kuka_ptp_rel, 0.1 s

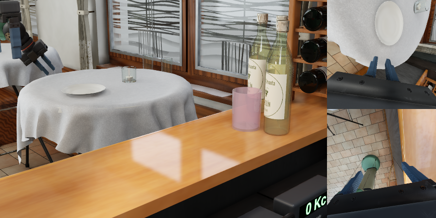R joints 7 110 16 131 -60 93 -137, 477 -430 1447, 0 0 -100, 0 -100 0, 110. L joints 99 49 -102 102 -111 55 -61, 910 215 1239, 57 -17 -80, 66 -50 57, 22. Torso joints 867. Camera 36 -1532 1629, 62 73 -29, 76 -66 -1

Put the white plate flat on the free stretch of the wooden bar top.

L: PTP_REL {A1 -1.31, A2 0.54, A3 0.39, A4 0.37, A5 -4.28, A6 -0.89, A7 5.37}
